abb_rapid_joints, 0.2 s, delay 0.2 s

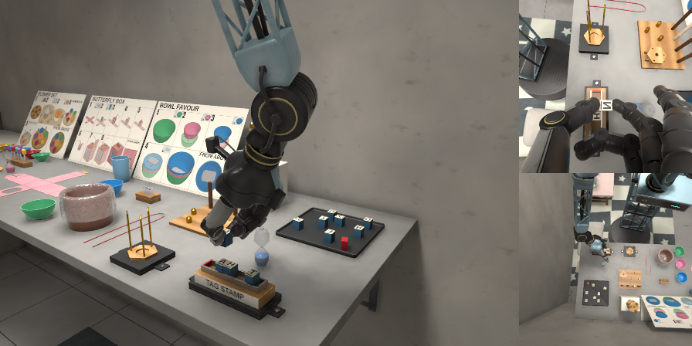R joints 52 48 12 113 20 43 -68, 504 -254 118, 0 51 -86, 99 13 8, 17, tips 0 -21 176, 30 91 178, 0 20 179, -30 -25 119. Torso joints 616. Base. Camera 88 -767 423, 67 69 -29, 71 -70 -1
MoveAbsJ [51.6,47.9,12.3,112.8,19.7,42.6,-67.6], vmax, fine, tool0;
g_MoveTo 17.1;
Set_thumb [0.0,-20.8,176.3];
Set_index [30.3,90.6,178.3];
Set_middle [0.0,19.6,179.2];
Set_ring [-30.3,-25.3,118.9];
Set_torso [616.3];
Set_base [0.0,0.0,0.0];

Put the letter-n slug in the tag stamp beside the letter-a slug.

MoveAbsJ [51.7,50.4,12.3,114.9,18.9,38.7,-69.5], vmax, fine, tool0;
g_MoveTo 2.1;
Set_thumb [0.0,-14.6,174.1];
Set_middle [0.0,9.3,175.7];
Set_ring [-30.3,-24.9,118.7];
Set_base [-0.1,0.0,0.0];
